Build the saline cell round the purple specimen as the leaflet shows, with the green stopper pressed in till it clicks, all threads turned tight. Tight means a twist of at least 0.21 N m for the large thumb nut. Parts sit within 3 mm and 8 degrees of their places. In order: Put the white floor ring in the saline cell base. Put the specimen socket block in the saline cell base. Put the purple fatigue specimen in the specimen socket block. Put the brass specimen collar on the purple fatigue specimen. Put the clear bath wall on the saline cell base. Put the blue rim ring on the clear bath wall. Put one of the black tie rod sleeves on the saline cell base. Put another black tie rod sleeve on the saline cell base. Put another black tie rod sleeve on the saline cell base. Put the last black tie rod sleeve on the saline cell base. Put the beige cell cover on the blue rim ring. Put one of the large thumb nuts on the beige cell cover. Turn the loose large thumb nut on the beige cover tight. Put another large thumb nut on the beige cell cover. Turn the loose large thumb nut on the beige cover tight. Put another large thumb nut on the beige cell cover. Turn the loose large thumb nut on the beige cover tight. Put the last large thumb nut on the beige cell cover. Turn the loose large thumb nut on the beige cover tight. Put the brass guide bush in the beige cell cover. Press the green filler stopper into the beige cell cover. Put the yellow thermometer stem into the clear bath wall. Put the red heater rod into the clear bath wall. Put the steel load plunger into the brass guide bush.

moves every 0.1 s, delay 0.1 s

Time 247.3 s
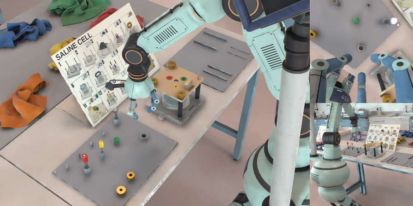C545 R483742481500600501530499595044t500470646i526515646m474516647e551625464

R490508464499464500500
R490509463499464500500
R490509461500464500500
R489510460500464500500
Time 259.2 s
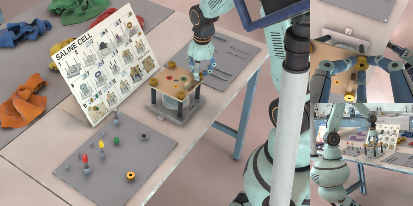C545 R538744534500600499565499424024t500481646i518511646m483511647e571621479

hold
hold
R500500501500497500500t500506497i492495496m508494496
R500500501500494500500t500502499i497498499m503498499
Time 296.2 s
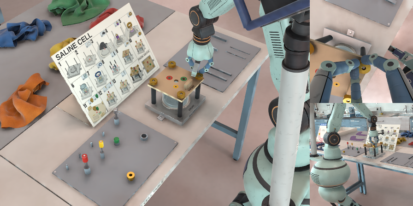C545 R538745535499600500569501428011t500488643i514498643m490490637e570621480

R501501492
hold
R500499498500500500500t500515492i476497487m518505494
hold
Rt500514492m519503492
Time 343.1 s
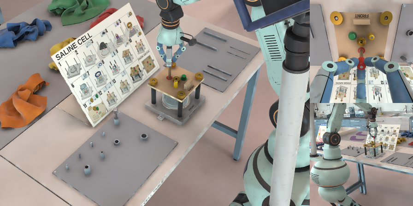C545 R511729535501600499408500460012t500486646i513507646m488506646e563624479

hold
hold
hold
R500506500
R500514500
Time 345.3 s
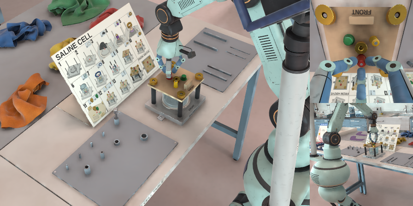C545 R511740534501600499408500460023t500480646i517510646m484509646e560626483

R490477493
R480483487m499501500
R471491481t500500501
R464500477i501500501
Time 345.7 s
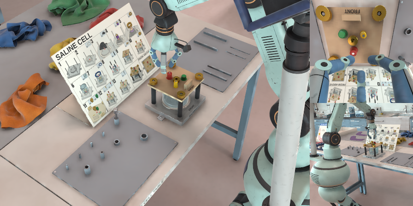C545 R503732529501600500408501460031t500476646i520512646m479512646e559625479

R460506473
R459510472500500501500
R458512473
R458514473
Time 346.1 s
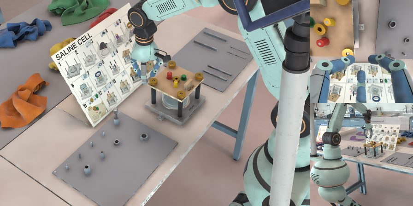C545 R485736518501600500408501460032t500476647i521512647m480512646e550630478

R459516473
R461518474
R465519477
R472519482500500501500
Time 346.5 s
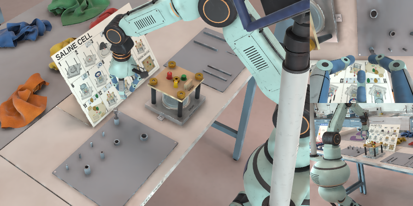C545 R468744507501600500408501460032t500476647i521512647m480512646e538638476

R479520486
R489519492
R496516498
R500509500
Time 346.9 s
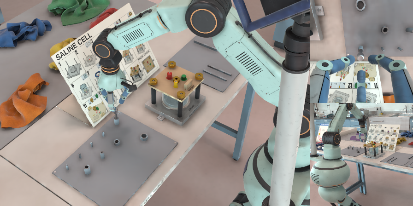C545 R462752503501600500408500460032t500476647i521512647m480512646e532644476

hold
hold
hold
R500508502
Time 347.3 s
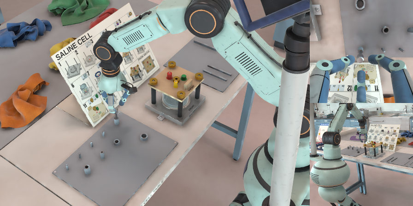C545 R462753503500600500408500460032t500476647i521512647m480512646e532644476

R500515503
R500516502
R500513500
R501508500
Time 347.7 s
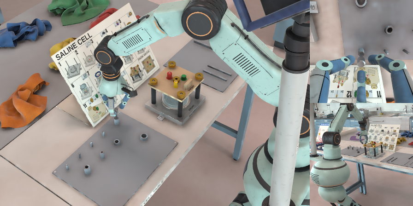C545 R462759503500600500408500460032t500476647i521512647m480512646e530647477

hold
R500500500
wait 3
Rt500506500i495497500m504498500
hold
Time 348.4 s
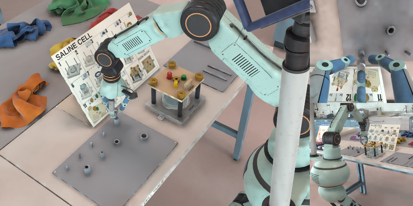C545 R462759503500600500408500460030t500477647i521512647m480511646e530647477

Rt500506500i495497500m504498500
Rt500506500i494497500m504498500
Rt500505500i495497500m504498500
Rt500506500i494497500m504498500
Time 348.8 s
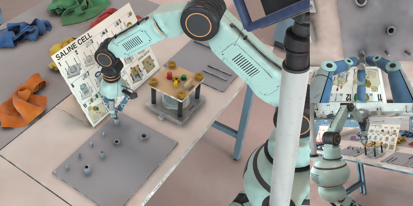C545 R462759503500600500408500460018t500485647i515508647m484509647e530647477

Ri496498499m504497500
Rt500505497i493496496m506496497
Rt500509495i487492492m512493493
Rt500513492i482490488m517490489
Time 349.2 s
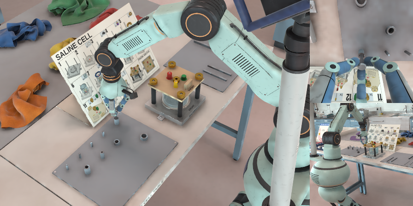C545 R462759503500600500408500460013t500487647i513507647m486508647e530647477

R500495500i483491489m516491490
R500487500
R501478500
R501470501
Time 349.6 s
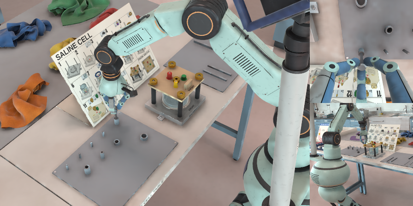C545 R462754503500600500408500460012t500488646i512507646m486508646e531645476

R506466504
R516465508
R526467512
R533469516
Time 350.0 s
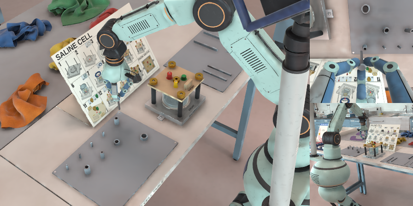C545 R469740506500600500408500460012t500488646i512507646m486508646e540636475

R538473519500500500500
R540476519
R541479519
R541480520
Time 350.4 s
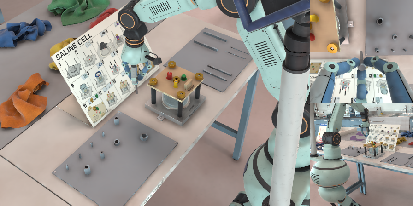C545 R486729515499600500408499460012t500488646i512507646m486508646e554626475

R542482521
R543484522
R542488521
R540492519
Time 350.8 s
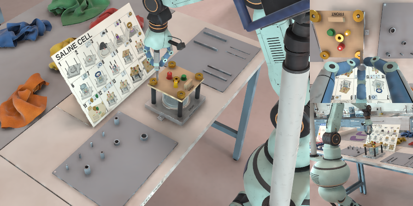C545 R504722524499600500408499460012t500488646i512507646m486508646e566621473

R535499517
R526507513
R517513509
R508515505
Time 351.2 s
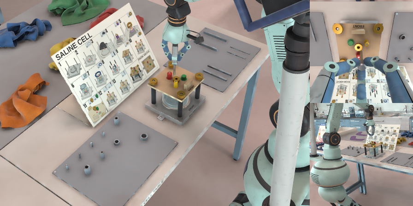C545 R517724530499600500408499460012t500488646i512507646m486508646e570619473

R502512501
hold
hold
R500500500
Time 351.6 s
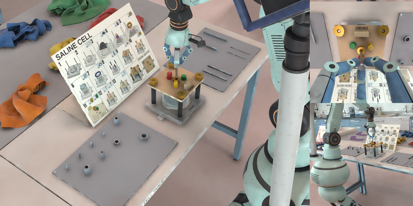C545 R517727530500600500408500460012t500488646i512507646m486508646e569620474

hold
R500501500
R501503501500500502500
R502505501499500503500
R502505500
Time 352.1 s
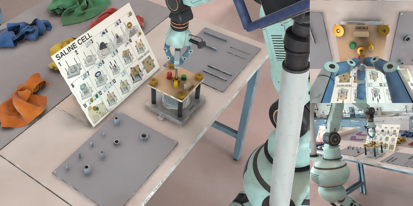C545 R518728530497600499408497460012t500488646i512507646m486508646e569620475

R500505500
R499505500
R500504500
hold
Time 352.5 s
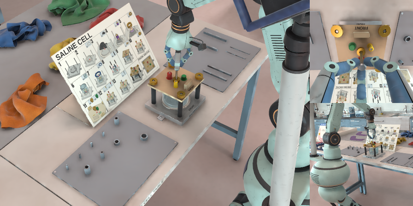C545 R518730530497600499408497460012t500488646i512507646m486508646e568620475

hold
hold
R500506500
R500513500
R500516500
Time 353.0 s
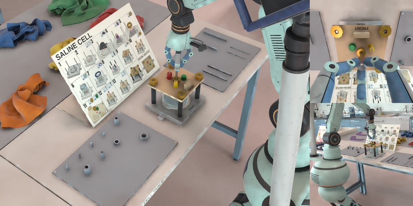C545 R518732530497600499408497460012t500488646i512507646m486508646e568621476

R500515500
R500511500
R500507500i484492491m517492490
R500504500
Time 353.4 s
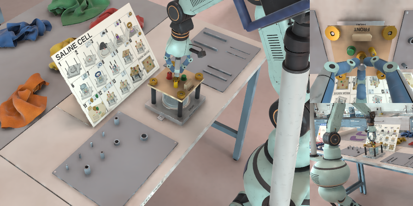C545 R518738530497600499408497460012t500488646i512507646m486508646e566622478

hold
hold
R500500500t500506498i491496496m508495496
Rt500499500i499500500m500499500
R500499500t500498500i502501500m498501500
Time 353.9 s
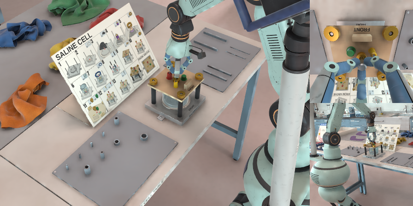C545 R518738530497600499408497460013t500487646i513507647m486508646e566622478

R500497500t500496500i504502500m497502500
R500491500t500489499i509505499m491505499
R501483499t500477500i519511499m481511500
R505474496i517510500m484509500
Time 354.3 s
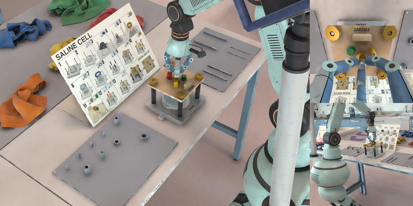C545 R518736530497600499408497460026t500480646i518510646m481511646e567621477

R509469494
R515472490i505503500m496502500
R518478488
R516485488
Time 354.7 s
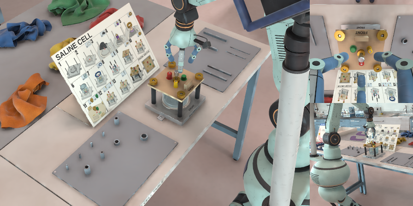C545 R522724527497600499408497460059t500462646i533519647m467519646e575616469

R512490491
R506495495
hold
hold
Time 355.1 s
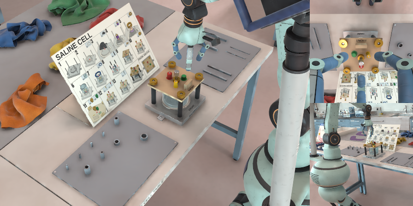C545 R527720523497600499408497460060t500462646i533519646m467519646e578615465

hold
hold
hold
hold
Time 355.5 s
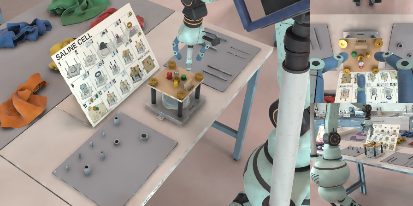C545 R527720523497600499408497460060t500462646i533519646m467519646e578615465

hold
hold
hold
hold
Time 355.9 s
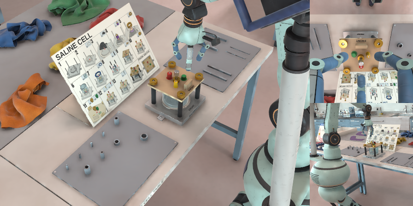C545 R527720523497600499408497460060t500462646i533519646m467519646e578615465

hold
hold
hold
hold
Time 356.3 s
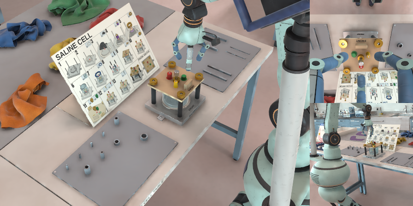C545 R527720523497600499408497460060t500462646i533519646m467519646e578615465

done
